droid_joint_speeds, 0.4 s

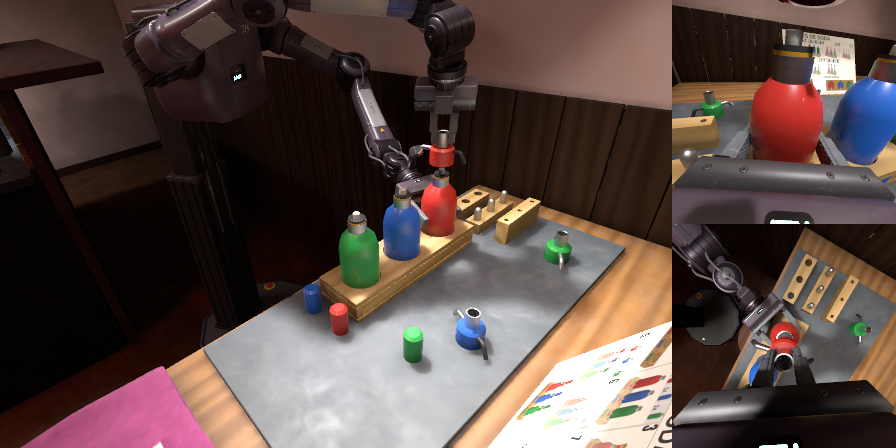R joints 113 5 -136 45 -63 56 -137, 662 -113 294, -1 22 -98, 100 6 0, 24. L joints 65 12 -117 57 28 -3 -95, 667 -106 103, 66 -72 -21, -74 -67 0, 78. Torso joints 783. Base. Camera 744 -907 585, -34 78 -53, 93 35 -8

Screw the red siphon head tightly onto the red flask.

[-0.01, 0.01, 0.02, 0.02, 0.00, -0.02, 0.01, 0.89, 0.00, 0.00, 0.00, 0.01, 0.00, -0.01, 0.00, 0.44, 0.000, 0.000, 0.000, 0.000]
